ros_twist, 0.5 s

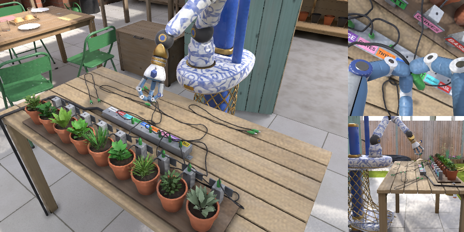R 543 54 172, 51 4 -86, 6 -100 -1, 1, tips 0 -2 133, 11 8 133, -9 5 131. Base. Camera 1183 677 736, -64 -49 -58, -60 80 -1

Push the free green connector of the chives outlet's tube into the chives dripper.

twist: {linear: {x: 0.203, y: -0.025, z: 0.027}, angular: {x: 0.80, y: -0.57, z: -0.92}}
gripper: {position: 0.000}
thumb: {thumb_x: 0.000, thumb_y: 0.000, thumb_z: 0.000}
index: {index_x: 0.000, index_y: 0.000, index_z: 0.000}
middle: {middle_x: 0.002, middle_y: -0.002, middle_z: -0.001}
cmd_vel: {linear: {x: 0.000, y: 0.000}, angular: {z: 0.000}}
